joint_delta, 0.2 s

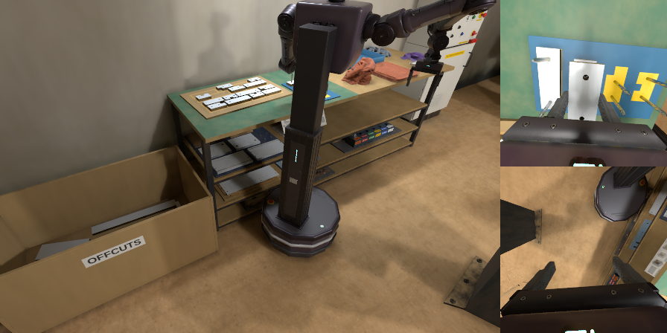R joints 15 119 -30 131 -61 13 123, 302 -413 1092, 0 0 -100, 0 100 0, 110. L joints 23 12 -12 79 59 -108 104, 532 298 944, 0 0 -100, -42 -91 0, 54. Torso joints 866. Base. Camera -1300 -498 1635, 65 46 -61, 57 -82 0

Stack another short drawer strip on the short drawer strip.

L496478521479501534484490 B500500500
